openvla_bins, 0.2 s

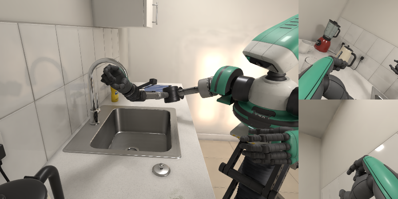R -128 -71 629, -18 21 -96, -52 -85 -9, 26, tips 15 18 124, 15 75 125, 6 44 75, -10 40 66, -21 39 59. L 267 97 498, -80 4 60, 59 -7 80, 96, tips 15 12 123, 21 -106 124, 4 -106 125, -13 -107 122, -28 -104 102. Camera 654, 1 -94 -34

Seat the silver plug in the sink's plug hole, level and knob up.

137 152 129 151 116 114 69 128 128 128 128 128 128 128 128 128 128 128 128 128 128 128 128 128 128 128 128 128 255 128 128 128 128 128 128 128 128 128 128 128 128 128 128 128
